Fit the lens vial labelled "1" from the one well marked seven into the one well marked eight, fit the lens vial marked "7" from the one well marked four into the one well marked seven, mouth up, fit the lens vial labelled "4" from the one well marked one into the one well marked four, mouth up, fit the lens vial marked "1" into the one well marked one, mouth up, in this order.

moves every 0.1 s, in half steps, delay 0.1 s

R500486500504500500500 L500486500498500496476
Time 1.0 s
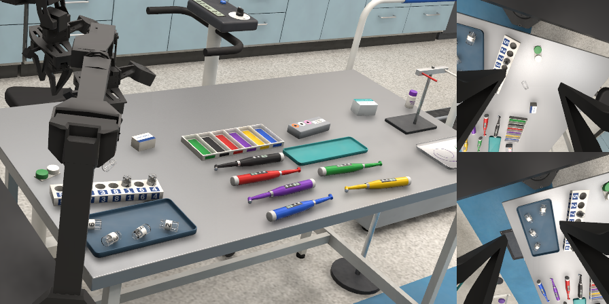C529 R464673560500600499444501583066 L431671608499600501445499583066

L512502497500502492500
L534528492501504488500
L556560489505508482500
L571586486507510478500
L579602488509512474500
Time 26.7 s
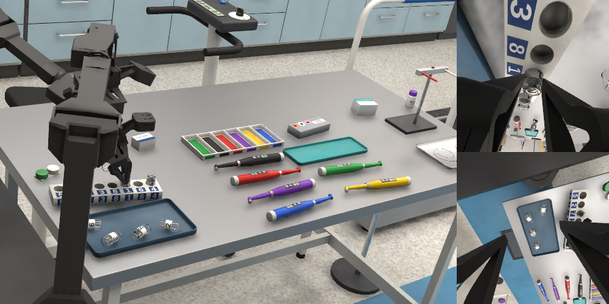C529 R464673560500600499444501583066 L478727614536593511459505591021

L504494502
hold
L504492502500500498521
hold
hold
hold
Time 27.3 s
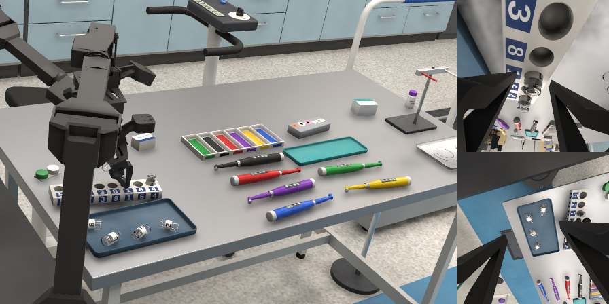C529 R464673560500600499444501583066 L478727614536593511459505591042

L506484502500500496500
L512456497498500492500
L516422495495500488500
L508388496
L498356494493502488500
L478346499495502490500
L460356502496502492500
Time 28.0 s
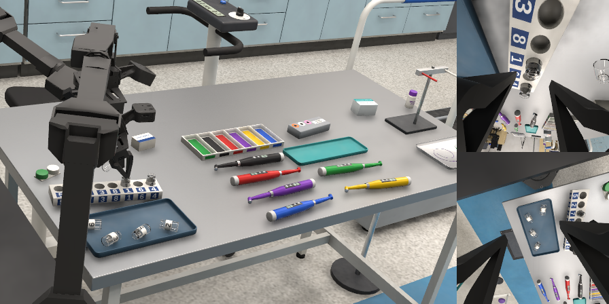C529 R464673560500600499444501583066 L477718614536593511459505591042

L456380504498502494500
L460408502
L474434501
hold
hold
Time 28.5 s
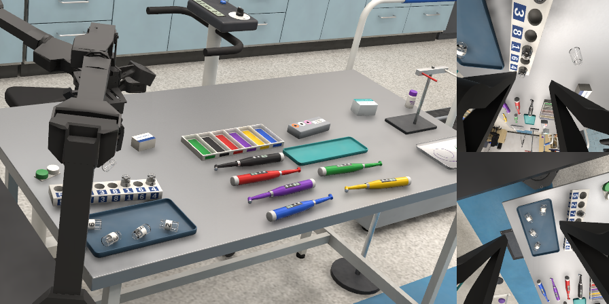C529 R464673560500600499444501583066 L470704615536593510460506591042

L498462498
hold
hold
hold
hold
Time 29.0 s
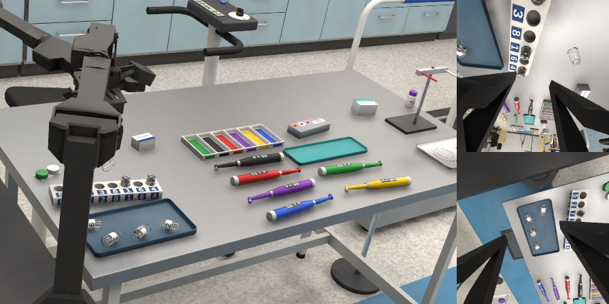C529 R464673560500600499444501583066 L470704615536593510460505591042

hold
hold
hold
hold
hold
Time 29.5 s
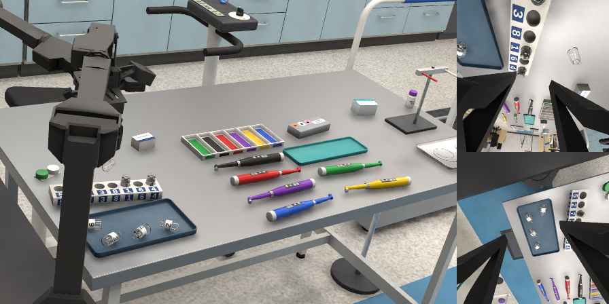C529 R464673560500600499444501583066 L470704615536593510460505591042

done
